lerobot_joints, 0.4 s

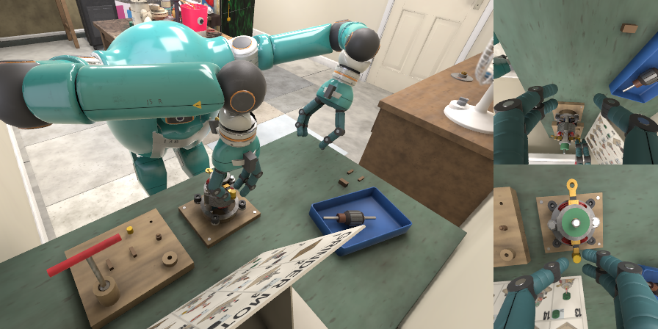R joints 137 51 -83 84 116 -93 -31, 528 -52 126, -10 6 -99, -7 100 6, 17, tips 0 -18 146, 12 17 147, -12 16 146. L joints 111 96 -59 114 -58 79 54, 467 222 131, 5 -42 -91, 99 12 0, 49, tips 0 34 146, 12 -33 147, -12 -33 147. Torso joints 315. Base. Camera 854 -263 526, -62 45 -65, 54 84 7
{"right_j1.pos": 137.2, "right_j2.pos": 50.8, "right_j3.pos": -83.5, "right_j4.pos": 83.9, "right_j5.pos": 116.0, "right_j6.pos": -93.4, "right_j7.pos": -30.9, "right_grip.pos": 14, "right_thumb_x.pos": 0.0, "right_thumb_y.pos": -18.0, "right_thumb_z.pos": 145.5, "right_index_x.pos": 11.5, "right_index_y.pos": 16.9, "right_index_z.pos": 146.7, "right_middle_x.pos": -11.5, "right_middle_y.pos": 16.3, "right_middle_z.pos": 146.2, "left_j1.pos": 110.9, "left_j2.pos": 95.8, "left_j3.pos": -59.2, "left_j4.pos": 114.1, "left_j5.pos": -58.1, "left_j6.pos": 78.8, "left_j7.pos": 54.3, "left_grip.pos": 39, "left_thumb_x.pos": 0.0, "left_thumb_y.pos": 33.7, "left_thumb_z.pos": 145.6, "left_index_x.pos": 11.5, "left_index_y.pos": -32.5, "left_index_z.pos": 146.6, "left_middle_x.pos": -11.5, "left_middle_y.pos": -32.7, "left_middle_z.pos": 146.6, "t1.pos": 314.5, "forward.pos": 0.0, "left.pos": 0.0, "turn_left.pos": 0.0}

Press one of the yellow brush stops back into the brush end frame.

{"right_j1.pos": 139.6, "right_j2.pos": 50.0, "right_j3.pos": -82.9, "right_j4.pos": 84.7, "right_j5.pos": 115.0, "right_j6.pos": -94.3, "right_j7.pos": -28.5, "right_grip.pos": 14, "right_thumb_x.pos": 0.0, "right_thumb_y.pos": -18.2, "right_thumb_z.pos": 145.6, "right_index_x.pos": 11.5, "right_index_y.pos": 16.7, "right_index_z.pos": 146.7, "right_middle_x.pos": -11.5, "right_middle_y.pos": 16.6, "right_middle_z.pos": 146.2, "left_j1.pos": 110.9, "left_j2.pos": 95.8, "left_j3.pos": -59.2, "left_j4.pos": 114.1, "left_j5.pos": -58.1, "left_j6.pos": 78.8, "left_j7.pos": 54.3, "left_grip.pos": 40, "left_thumb_x.pos": 0.0, "left_thumb_y.pos": 33.7, "left_thumb_z.pos": 145.6, "left_index_x.pos": 11.5, "left_index_y.pos": -33.4, "left_index_z.pos": 146.7, "left_middle_x.pos": -11.5, "left_middle_y.pos": -32.9, "left_middle_z.pos": 146.6, "t1.pos": 314.5, "forward.pos": 0.1, "left.pos": 0.0, "turn_left.pos": 0.0}
